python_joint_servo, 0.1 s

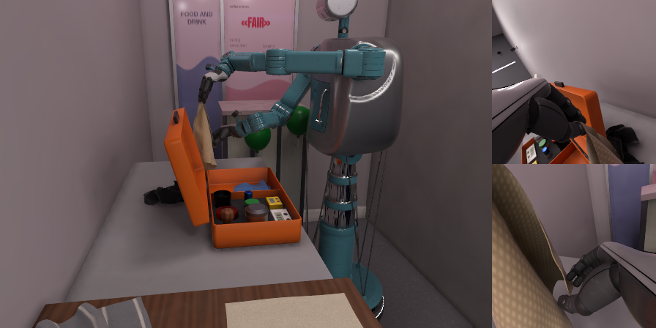R joints 37 1 -60 82 -34 -96 151, 561 -61 945, 81 14 -57, 17 -99 0, 26, tips 15 26 125, 21 67 125, 4 67 125. L joints 95 -22 -93 42 36 -113 126, 588 -13 1135, 40 20 -89, -32 -88 -35, 0, tips 15 -38 125, 22 -49 125, 5 -46 125. Torso joints 378. Base. Camera 620 1407 1340, -13 -94 -31, -99 14 0
right.servo_j([0.653, 0.019, -1.048, 1.429, -0.596, -1.670, 2.640])
right.gripper.move(0.026)
right.move_thumb(0.015, 0.026, 0.125)
right.move_index(0.021, 0.067, 0.125)
right.move_middle(0.004, 0.067, 0.125)
left.servo_j([1.652, -0.389, -1.622, 0.733, 0.636, -1.965, 2.198])
left.gripper.move(0.000)
left.move_thumb(0.015, -0.038, 0.125)
left.move_index(0.022, -0.049, 0.125)
left.move_middle(0.005, -0.046, 0.125)
torso.move(0.378)
base.move(0.000, 0.000, 0.000)

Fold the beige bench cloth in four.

right.servo_j([0.665, 0.022, -1.064, 1.425, -0.581, -1.677, 2.651])
right.gripper.move(0.017)
right.move_thumb(0.015, 0.031, 0.125)
right.move_index(0.021, 0.062, 0.125)
right.move_middle(0.004, 0.062, 0.125)
left.servo_j([1.652, -0.389, -1.622, 0.731, 0.636, -1.965, 2.198])
left.move_thumb(0.016, -0.052, 0.120)
left.move_index(0.020, -0.040, 0.121)
left.move_middle(0.005, -0.043, 0.123)
